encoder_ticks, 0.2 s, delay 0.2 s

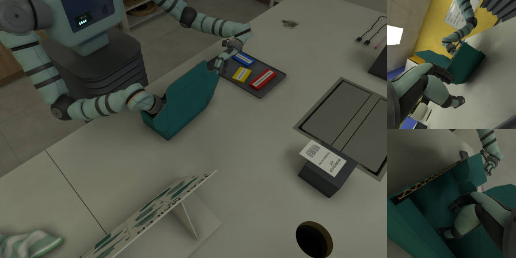R joints 33 13 -23 96 68 -88 -33, 500 -27 766, 34 1 -94, 3 100 1, 46, tips 12 10 104, 18 69 105, 4 68 105. L joints 31 36 1 75 134 -103 -59, 513 244 817, 20 -51 -84, 3 86 -51, 41, tips 13 -14 104, 18 -65 105, 3 -69 105. Torso joints 207. Base. Camera 953 -413 1470, -41 45 -79, 76 65 -3
2428,2192,1792,3145,2818,1048,1669,46,12,10,104,18,69,105,4,68,105,2397,2453,2059,2905,3571,876,1382,41,13,-14,104,18,-65,105,3,-69,105,207,0,0,2048

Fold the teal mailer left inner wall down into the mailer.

2429,2190,1784,3132,2806,1048,1666,49,12,10,104,23,76,106,4,69,105,2376,2367,2075,2961,3579,952,1373,51,13,-7,104,18,-72,105,3,-71,105,207,0,0,2048
